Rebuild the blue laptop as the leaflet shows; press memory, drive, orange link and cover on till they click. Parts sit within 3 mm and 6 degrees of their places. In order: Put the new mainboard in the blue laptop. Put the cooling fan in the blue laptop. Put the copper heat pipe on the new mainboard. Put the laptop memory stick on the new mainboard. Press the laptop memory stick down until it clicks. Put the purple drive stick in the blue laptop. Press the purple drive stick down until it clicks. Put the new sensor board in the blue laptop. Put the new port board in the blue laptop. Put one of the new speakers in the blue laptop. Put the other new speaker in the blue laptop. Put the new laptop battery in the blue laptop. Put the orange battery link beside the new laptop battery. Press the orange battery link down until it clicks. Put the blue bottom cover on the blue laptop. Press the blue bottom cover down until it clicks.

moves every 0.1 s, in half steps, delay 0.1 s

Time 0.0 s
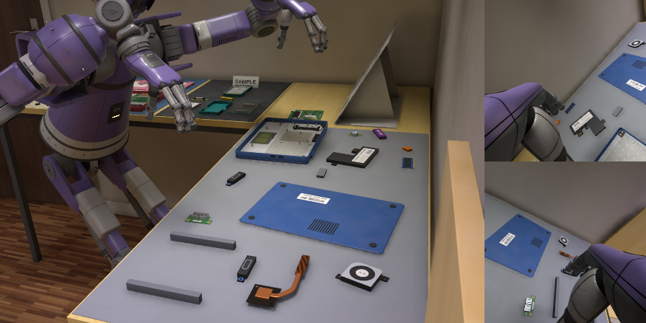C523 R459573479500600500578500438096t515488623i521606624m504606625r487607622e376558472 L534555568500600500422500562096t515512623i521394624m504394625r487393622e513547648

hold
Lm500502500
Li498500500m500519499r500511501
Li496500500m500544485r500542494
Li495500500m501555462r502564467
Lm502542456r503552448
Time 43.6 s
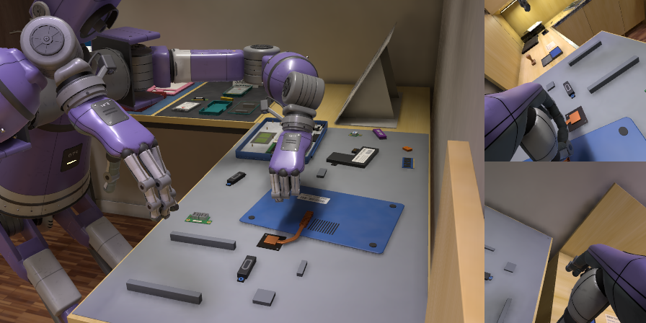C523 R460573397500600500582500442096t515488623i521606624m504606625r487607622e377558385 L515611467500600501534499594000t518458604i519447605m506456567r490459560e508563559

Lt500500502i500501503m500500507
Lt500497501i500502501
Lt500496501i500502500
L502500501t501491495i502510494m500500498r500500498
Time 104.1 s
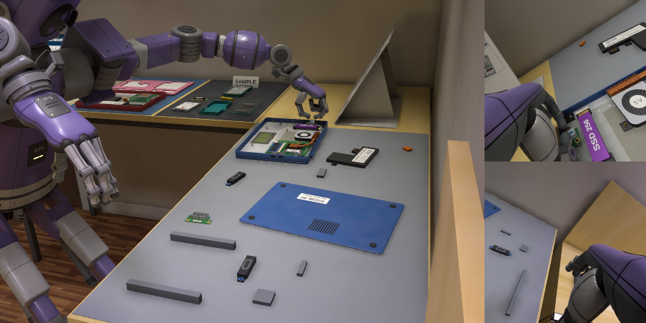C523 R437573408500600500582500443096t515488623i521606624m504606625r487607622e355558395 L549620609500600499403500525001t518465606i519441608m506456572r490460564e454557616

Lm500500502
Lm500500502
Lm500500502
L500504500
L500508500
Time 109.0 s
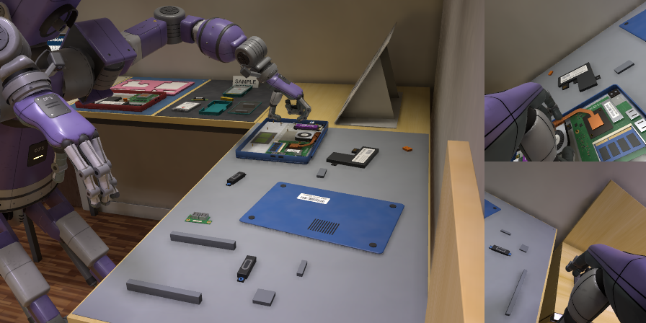C523 R437573408500600500582500443096t515488623i521606624m504606625r487607622e355558395 L524609566500600501404500527028t516483607i516423608m506456574r490460566e445545620

L434498384497502500500e532534487
L433502386
L435502383
L439504381
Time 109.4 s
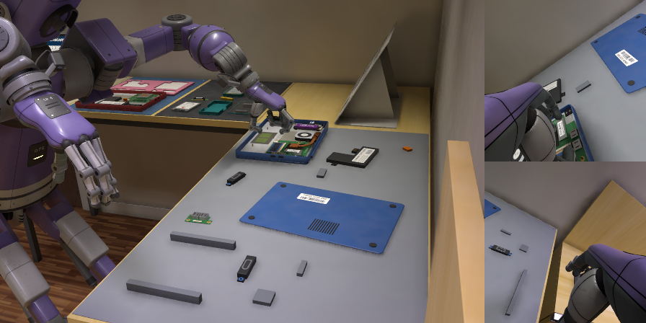C523 R437573408500600500582500443096t515488623i521606624m504606625r487607622e355558395 L509609541500600500404501527028t516483607i516423608m506456574r490460566e455555615

L446506381
L450508379502502501500e581596396
L446510378e575586379
L441510382500502500500
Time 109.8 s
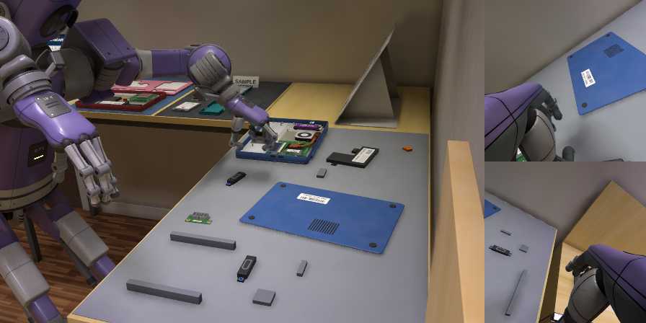C523 R437572408500600500582500443096t515488623i521606624m504606625r487607622e355558395 L498610515500600500404500528028t516483607i516423608m506456574r490460566e472575594

L431512387
L421514392500502500500e532552362
L417516394e528520364
L415518396500502500500e526486367
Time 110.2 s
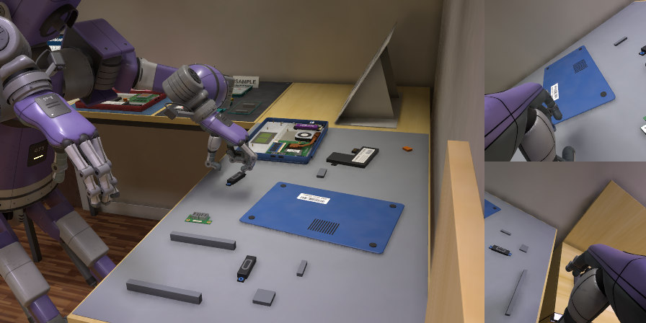C523 R437572408500600500582500443096t515488623i521606624m504606625r487607622e355558395 L483612492500600500404500529028t516483607i516423608m506456574r490460566e480586565

L433526416e517472396
L459540445e507480436
L481536471
L493518490499502502500
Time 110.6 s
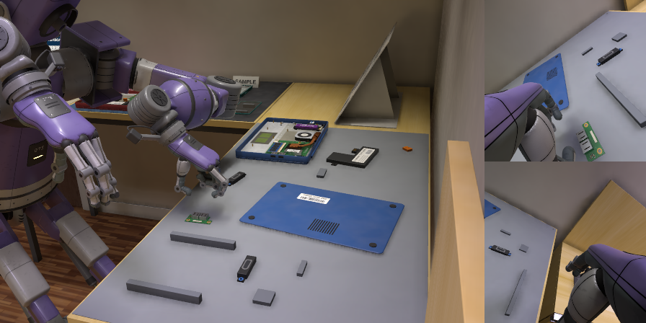C523 R437573408500600500582500443096t515488623i521606624m504606625r487607622e355558395 L471619476501600500404501529028t516483607i516423608m506456574r490460566e482582549

hold
hold
L502502501
L502516501
